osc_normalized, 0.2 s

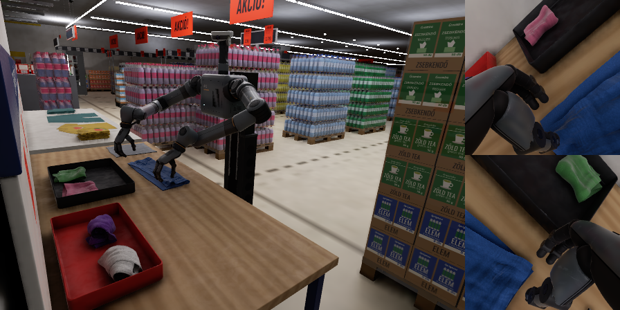R 580 -161 80, -38 -2 -92, 91 14 -38, 48, tips 16 15 124, 26 79 125, 6 79 125, -15 79 121. L 539 242 57, 1 0 -100, -100 6 -1, 47, tips 17 -15 124, 26 -78 125, 6 -79 125, -15 -79 121. Base. Camera 1033 1366 537, -59 -75 -29, -79 61 4

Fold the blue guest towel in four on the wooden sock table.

[-0.006, -0.002, 0.024, 0.001, -0.048, 0.000, -0.04, 0.000, 0.000, 0.000, 0.000, 0.000, 0.000, 0.000, 0.000, 0.000, 0.000, 0.000, 0.000, -0.001, -0.001, 0.023, 0.001, 0.011, -0.004, 0.02, 0.000, 0.000, 0.000, 0.000, 0.000, 0.000, 0.000, 0.000, 0.000, 0.000, 0.000, 0.000, 0.000, 0.000, 0.000]
